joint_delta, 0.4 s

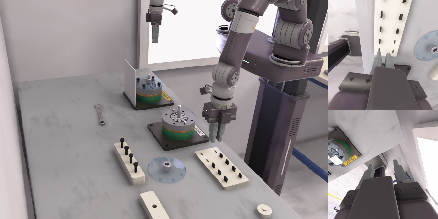R joints 33 16 19 111 0 33 -14, 348 -378 1053, 0 0 -100, -33 -94 0, 56. L joints 19 31 35 93 1 20 65, 413 307 927, 1 0 -100, 100 -9 1, 14. Torso joints 801. Base. Camera 978 1084 1527, -38 -79 -47, -91 41 6

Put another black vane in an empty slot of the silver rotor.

R500500500500499499501500 L550542516478489461509500 B500500500
